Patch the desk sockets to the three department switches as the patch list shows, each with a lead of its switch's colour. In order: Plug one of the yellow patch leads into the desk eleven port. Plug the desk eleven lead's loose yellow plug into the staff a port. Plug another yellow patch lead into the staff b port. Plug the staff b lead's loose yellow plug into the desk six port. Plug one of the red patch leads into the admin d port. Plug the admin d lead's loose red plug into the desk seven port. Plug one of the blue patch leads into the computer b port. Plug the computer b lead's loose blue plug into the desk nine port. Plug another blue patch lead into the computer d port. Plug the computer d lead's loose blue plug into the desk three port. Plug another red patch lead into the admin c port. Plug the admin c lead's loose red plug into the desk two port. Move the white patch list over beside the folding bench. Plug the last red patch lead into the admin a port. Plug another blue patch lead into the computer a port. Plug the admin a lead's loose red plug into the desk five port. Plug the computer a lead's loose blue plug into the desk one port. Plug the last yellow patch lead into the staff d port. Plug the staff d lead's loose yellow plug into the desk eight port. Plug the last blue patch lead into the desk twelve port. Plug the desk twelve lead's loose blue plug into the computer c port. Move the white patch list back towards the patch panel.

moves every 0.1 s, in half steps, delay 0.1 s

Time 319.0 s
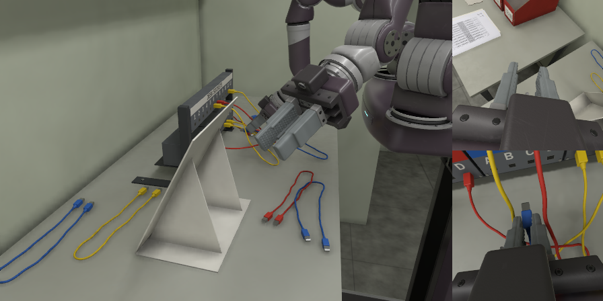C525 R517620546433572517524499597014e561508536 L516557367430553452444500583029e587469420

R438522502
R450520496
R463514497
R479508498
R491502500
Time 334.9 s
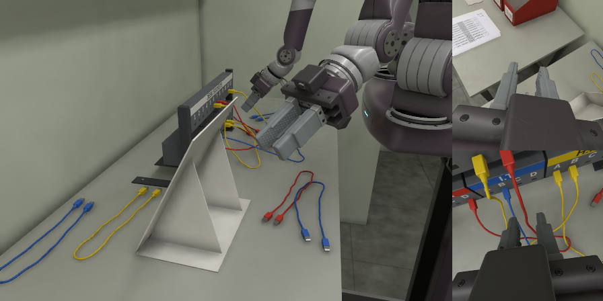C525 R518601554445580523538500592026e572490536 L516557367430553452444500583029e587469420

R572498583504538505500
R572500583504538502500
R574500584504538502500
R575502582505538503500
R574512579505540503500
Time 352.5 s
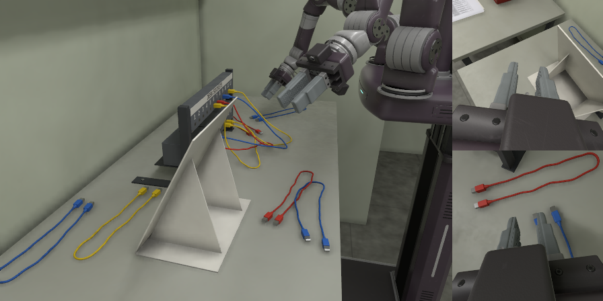C525 R542620643439574472459501591027e596515635 L530557417430553452444500583029e601469470

R517550524501480503500
R510530514501490503500
R504510505502496501500
R503502499
hold
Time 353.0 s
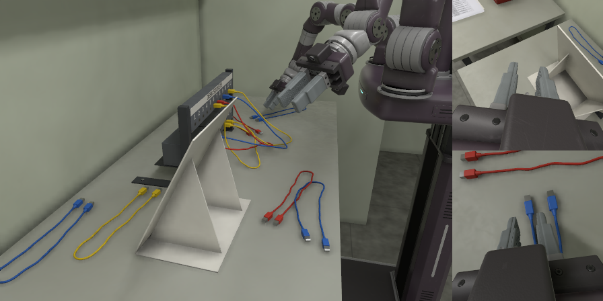C525 R545632649442572461444500583027e598531642 L530557417430553452444500583029e601469470

hold
hold
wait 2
R501496498
hold
hold
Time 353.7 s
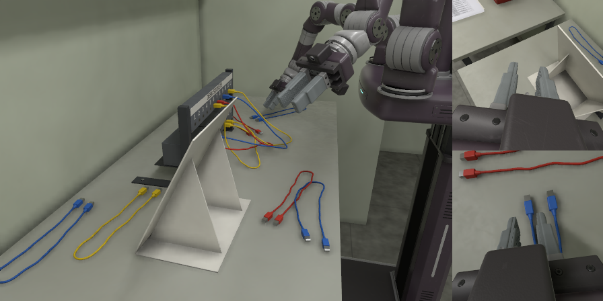C525 R545632649442572462445500583027e598531642 L530557417430553452443500582029e601469470

hold
R498502495499498502500
R491508491497496505500
R480518487494494508500
R473528483494494508500
R477532484495494509500
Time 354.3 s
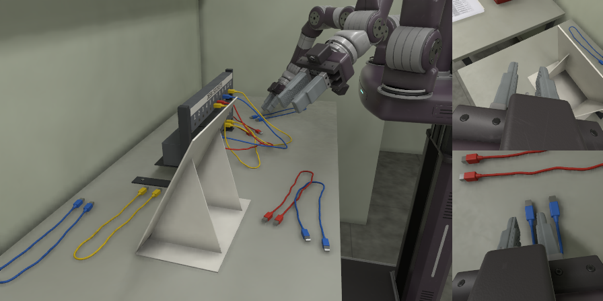C525 R542635647441569457442500581027e597535642 L530557417430553452443500583029e601469470

R482532486496496507500
R490528493
R497524496
R499516497
R499508497
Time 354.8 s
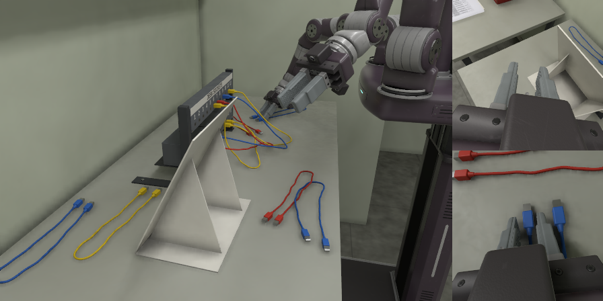C525 R538643644440566454440500580026e595547641 L530557417430553452443500583029e601469470

R501506498
hold
hold
hold
R496502498
R495500497501500498474
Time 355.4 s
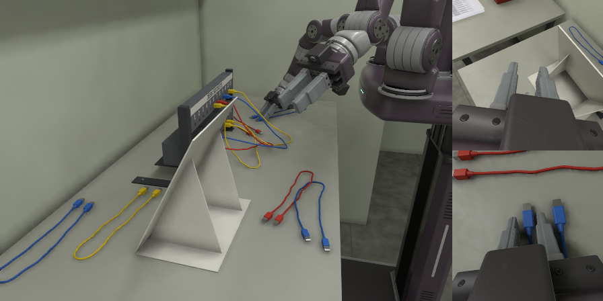C525 R538643644439565455440499580026e595548641 L530557416430553452443500582029e601469470

R495498497
hold
hold
hold
R501490498
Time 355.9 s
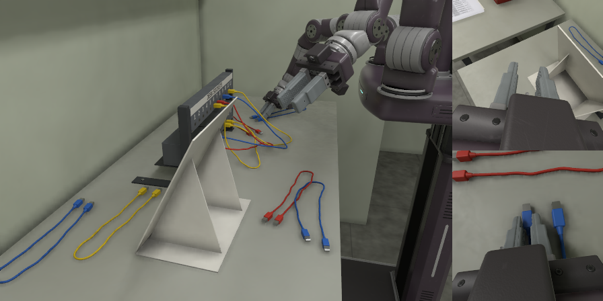C525 R537643644440566455440500580014e595547640 L530557417430553452443500582029e601469470

R501478498
R503460499
R503446499
R501438498
R501440498
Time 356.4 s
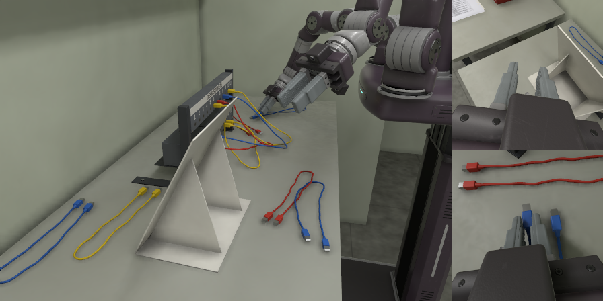C525 R537634644440566455440499580014e595540640 L530557417430553452443500582029e601469470

R501454498
R501472498
R501486498
hold
hold
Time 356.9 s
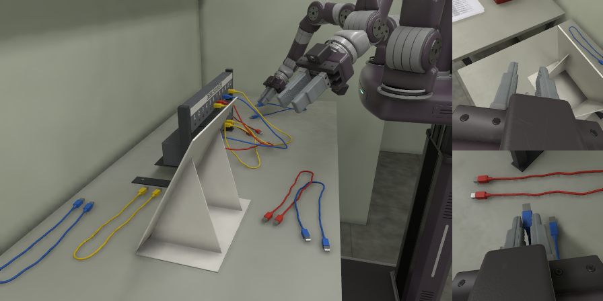C525 R537626644440566455440500580014e595530640 L530557417430553452443500582029e601469470

hold
R508492489500502500500
R516484477500506500500
R526474459500510500500
R535464442500514500500
R542456427500516500500
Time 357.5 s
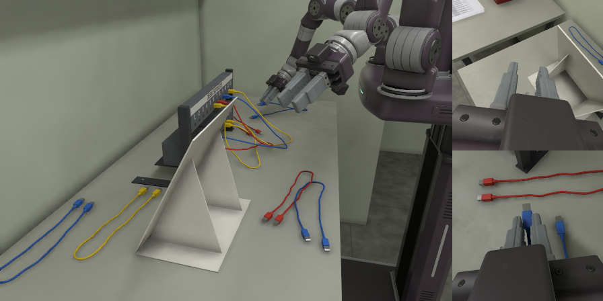C525 R540623639438566458443500582014e596524638 L530557417430553452443500582029e601469470

R548452421498518499500
R549450419498520499500
R549452419500520500500
R548454417500518500500
R544454415500518500500e502452458 Le502500501
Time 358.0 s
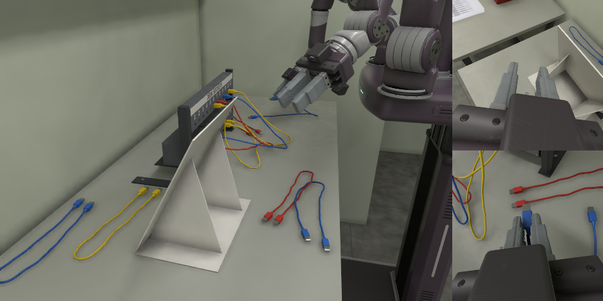C525 R552611619431566470460499591014e599504629 L530557417430553452443500582029e601469470

R535458412500520500500
R526466407498522499500
R515474402498522499500e466484405 Le498500499
R507482400500522500500e465490373 Le496498498
R496490399502522501500e468494341 Le496498498
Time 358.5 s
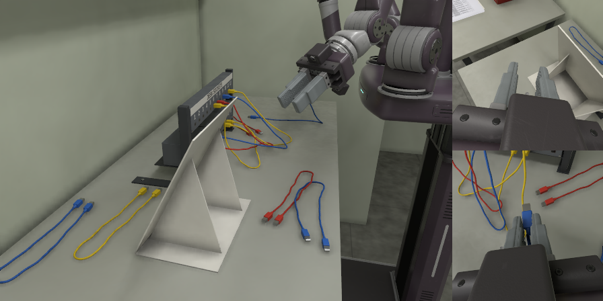C525 R561601595427567484479500598014e595495612 L530557417430553452443500582029e601469470

R486494402502522501500e474496324 Le496498498
R475500406501522498500
R463508411501524498500
R446516422500524500500
R431524437500524500500
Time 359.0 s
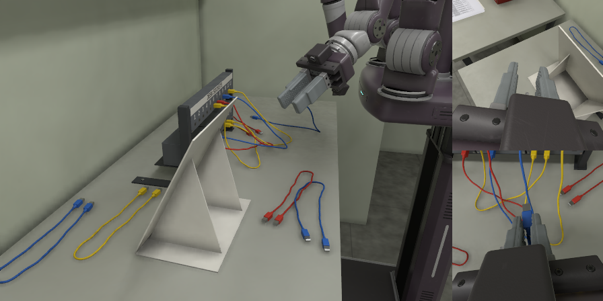C525 R555601568426567501500499600014e589494567 L530557416430553452443500582029e600469469

R417532459500524500500
R411536481500520500500
R411538494500516500500
R417540504500512500500
R425540510500506500500
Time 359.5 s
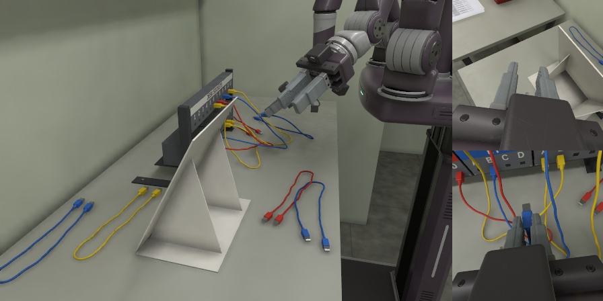C525 R533610557428567516521499598014e582503552 L530557416430553452443500582029e600469469

R431538516500502500500
R438536520
R442534520
R451532517
R457526514
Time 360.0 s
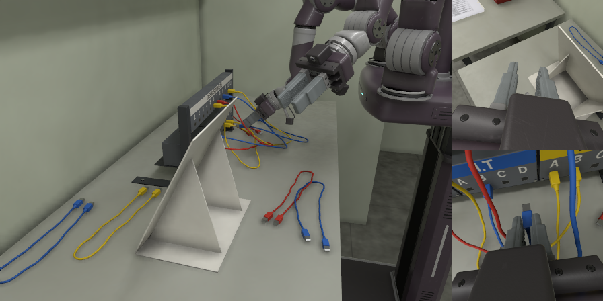C525 R514621560428567518524499597014e573515555 L529557416430553452444500583029e600469469

R471518512
R483508511
R494502508
hold
hold
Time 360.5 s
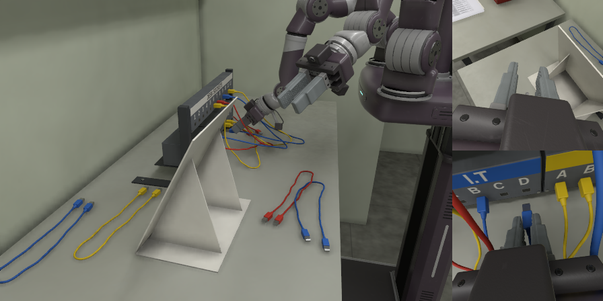C525 R507625562428567518523499597014e569521557 L529557416430553452443500583029e600469469

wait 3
R503498504
hold
hold
R501500503
hold
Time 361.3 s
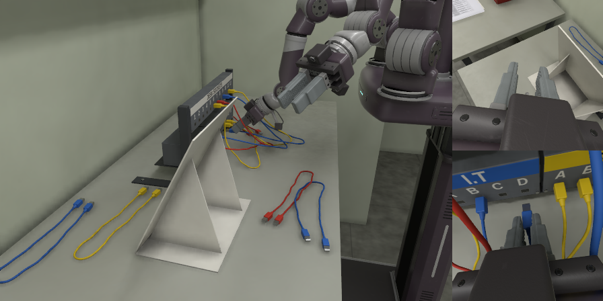C525 R507625562428567518523499597014e569521558 L530557416430553452443500582029e600469469

hold
R498498504499500502500
R495498506500500504500
R487498507502500505500
R482498509502500505500
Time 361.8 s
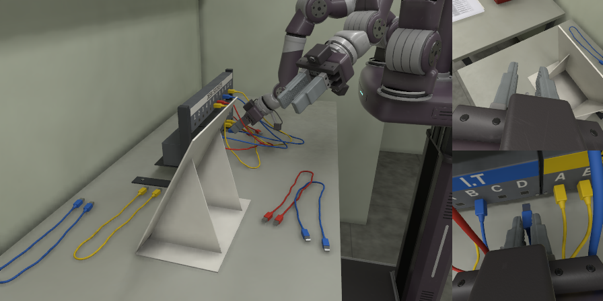C525 R506626563427566518523499597014e569522558 L530557416430553452443500582029e600469469

R480498508
R483498507
R486498506
R487498504
R486498506
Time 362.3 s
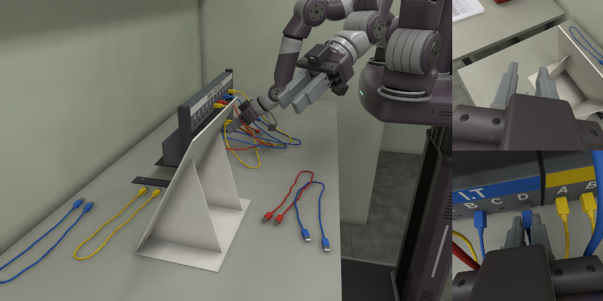C525 R501626564426565518523499597014e568524559 L530557416430553452443500583029e600469469

R491498504
hold
hold
R488498505
R485500508
R480502508
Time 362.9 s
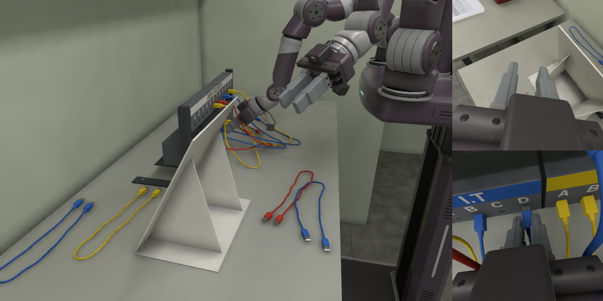C525 R500626565426565518523499597014e567524560 L530557416430553452443500582029e600469469

R475502509
R474500507
R474498507
hold
R476500508
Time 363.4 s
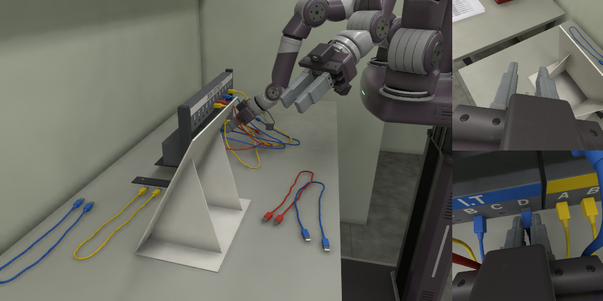C525 R499626565427566518523499597014e567525560 L531557416430553452443500583029e600469469

hold
hold
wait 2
R480498508
R478496507
R477496509
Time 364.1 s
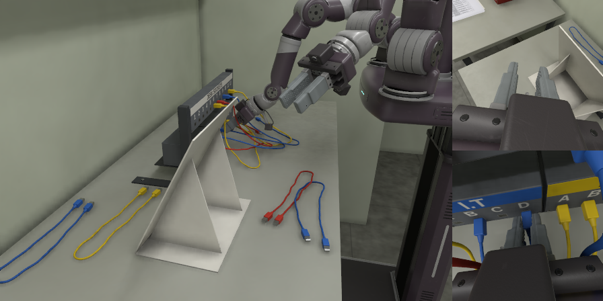C525 R498626565427565518523499597014e567525561 L530557416430553452443500582029e600469469

R478498507
R477500506
R477502506
R477502509
hold
